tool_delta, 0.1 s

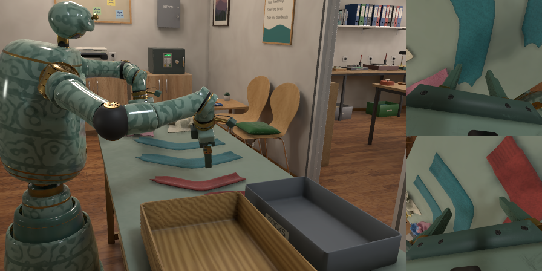R 18 386 1155, 6 89 46, 14 45 -88, 110. L -236 399 1509, 18 98 -10, -52 0 -85, 55. Base. Camera 469, 1 28 96, 100 -2 0

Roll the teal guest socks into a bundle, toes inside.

R524449545497499496500 L500500500500500500500 B500500500
